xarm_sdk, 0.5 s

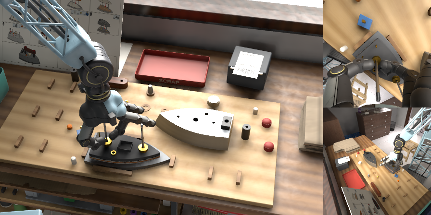R 511 -234 62, 2 -3 -100, 50 -87 4, 11, tips 0 -19 156, 30 127 154, 0 16 159, -30 126 155. Base. Camera -401 -324 1088, 71 -5 -71, -8 -100 -2
arm.set_servo_cartesian([511.0, -233.8, 62.5, 177.8, -0.1, 30.0])
arm.set_gripper_position(64)
arm.move_thumb(0.0, -18.9, 156.1)
arm.move_index(30.3, 127.4, 154.4)
arm.move_middle(0.0, 15.8, 158.9)
arm.move_ring(-30.3, 126.3, 155.3)
base.move(0.0, 0.0, 0.0)

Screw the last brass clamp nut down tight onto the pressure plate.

arm.set_servo_cartesian([512.9, -232.9, 65.5, 177.4, 0.1, 62.7])
arm.set_gripper_position(89)
arm.move_thumb(0.0, -20.1, 158.1)
arm.move_index(30.3, 128.3, 153.5)
arm.move_middle(0.0, 18.1, 160.8)
arm.move_ring(-30.3, 125.5, 156.1)
